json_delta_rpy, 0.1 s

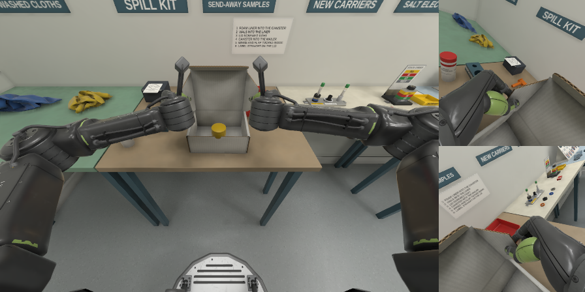R 591 -122 991, 81 37 -47, 42 -91 1, 0, tips 16 41 124, 17 53 126, 7 45 62, -10 43 56, -22 42 51. L 593 116 989, 81 -35 -47, -40 -92 0, 0, tips 17 -41 125, 17 -53 126, 6 -45 63, -10 -43 55, -22 -42 51. Base. Head 0 46. Camera 103 0 1257, 69 0 -72, 0 -100 0

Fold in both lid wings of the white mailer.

{"right": {"position": {"x": -1.7, "y": 4.3, "z": -0.4}, "rotation": {"roll": 0.1, "pitch": 0.3, "yaw": -0.4}}, "left": {"position": {"x": -1.7, "y": -4.1, "z": -0.2}, "rotation": {"roll": -0.1, "pitch": 0.1, "yaw": 0.5}, "grip": 0.01}}
